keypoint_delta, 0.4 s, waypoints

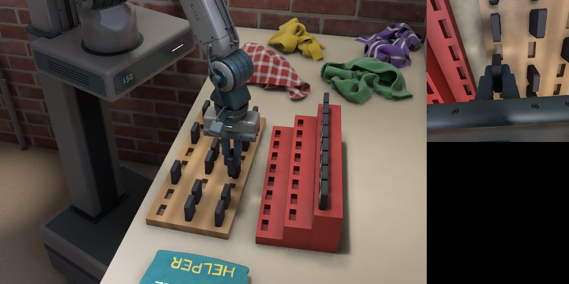R 22 719 864, 1 100 0, -97 1 26, 11. Base. Camera 821, -2 61 79, 100 3 0

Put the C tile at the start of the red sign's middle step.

R555453555488500506508499498 B500500500
